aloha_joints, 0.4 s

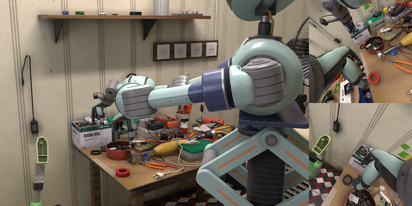R joints 61 23 -37 41 18 -64 54, 762 -393 149, 6 8 -100, 73 -68 -1, 47, tips 15 4 124, 15 89 125, 6 44 74, -10 40 66. L joints 78 -4 -97 71 -128 53 -131, 560 -194 160, 0 0 -100, -78 63 0, 54, tips 15 0 124, 15 -94 126, 6 -44 74, -10 -41 66. Torso joints 203. Camera 104 1147 651, 23 -94 -23, -97 -24 0
[1.363, -0.064, -1.691, 1.244, -2.231, 0.927, -2.284, 0.56, 0.015, 0.000, 0.124, 0.015, -0.094, 0.126, 0.006, -0.044, 0.074, -0.010, -0.041, 0.066, 1.066, 0.410, -0.653, 0.723, 0.318, -1.122, 0.942, 0.49, 0.015, 0.004, 0.124, 0.015, 0.089, 0.125, 0.006, 0.044, 0.074, -0.010, 0.040, 0.066, 0.203]

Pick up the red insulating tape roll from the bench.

[1.359, -0.063, -1.688, 1.246, -2.235, 0.930, -2.285, 0.56, 0.015, 0.000, 0.125, 0.015, -0.094, 0.126, 0.006, -0.044, 0.075, -0.010, -0.041, 0.067, 1.070, 0.411, -0.668, 0.716, 0.328, -1.116, 0.946, 0.49, 0.015, 0.004, 0.124, 0.015, 0.089, 0.125, 0.006, 0.043, 0.075, -0.010, 0.041, 0.066, 0.162]
